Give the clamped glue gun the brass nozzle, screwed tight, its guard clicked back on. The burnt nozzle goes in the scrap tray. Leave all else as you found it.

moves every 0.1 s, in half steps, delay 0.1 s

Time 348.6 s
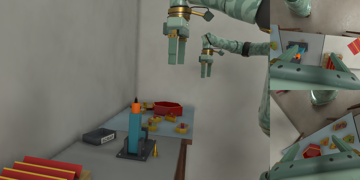C507 R605521592501600500446500416110e673476614 L532500429500600500462500408110e575469376

hold
B501501500
B504505501
L500500500 B508510503
B512515504
B515520505
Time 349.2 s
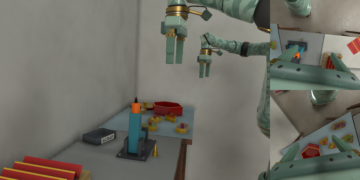C507 R601521591500600500447500415110e670476614 L529500427500600500462500407110e573469375

R500498498 B519524506
B522527507
B524530508
B525533509
B526535509
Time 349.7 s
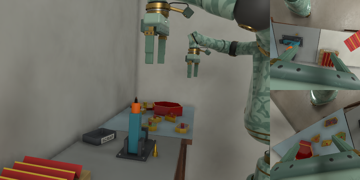C507 R583521584500600500449500414110e650476608 L515500418500600500465500407110e559469367

B527535509
B528535509
B528535509
B527534509
B524531509
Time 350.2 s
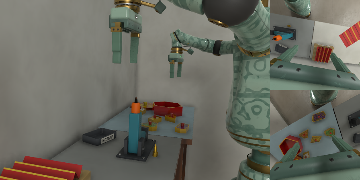C507 R554521571501600500452500412110e623476599 L492500403501600500468500405110e540469355

B522529508
B520526507
L502498500 B517521505
B514517504
B510513503
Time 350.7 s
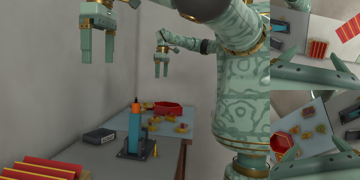C507 R535521562501600500454501411110e601476591 L477500392501600500471500404110e526469344

B506508502
hold
hold
R502500498500500500460 L504498502500508500460
R494500478500500500460 L502500500500546500460
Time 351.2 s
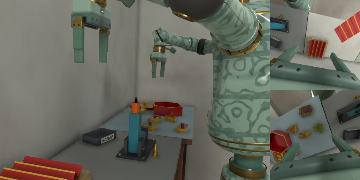C507 R531521560501600500455500411110e596476589 L475500390501600500470500405110e522469342

R485498452500500500460 L498500498500586500460
R477498430500500500483 L498500498500604500500
R474500415 L502500500500608500460
R472500407 L502500500500608500464
R472500405 L500498500500608500500
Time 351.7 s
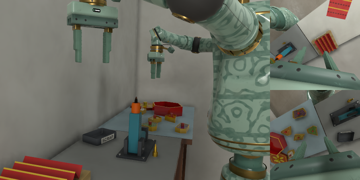C507 R526521543501600500455501411060e586474585 L475500390501600500409501459044e522469342

R472498405e433496457 L500498500500608500500
R472500405e433498451 L502500500500608500500
R472500405e433496445 L502500500500606500500
R470500405 L500500500500608500500
R470500405 L500498500500608500500
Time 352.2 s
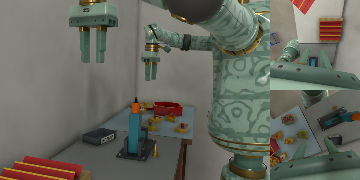C507 R518521517501600501455501411060e567472572 L475500390501600500417501556034e522470342

R470500405 L502498500500608500500
R472506405e447504427 L502500500502608500500
R472512405e452512423 L500500500502608500500
R472520407e456514419 L500498500500608500500
R472524409e464518421 L502498500500608502500
